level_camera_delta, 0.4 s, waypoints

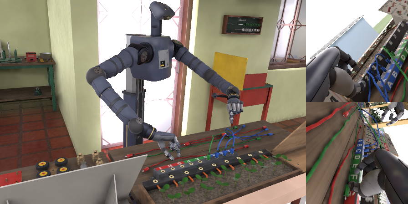R 124 574 955, 50 72 -48, 82 -20 54, 9, tips 15 30 125, 15 66 126, 7 43 74, -10 40 66, -21 39 59. L 412 455 1119, -6 77 -64, 27 63 73, 15, tips 15 -26 124, 15 -68 125, 7 -44 74, -10 -40 66, -22 -39 60. Base. Camera 611, 1 32 95, 100 -4 0

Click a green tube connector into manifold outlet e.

R562486518497508506492t501505499i501491499m500500500r500500499l500500500 L500500500500500500501t500500500i500500500m500500500r500501500l500500500 B500500500
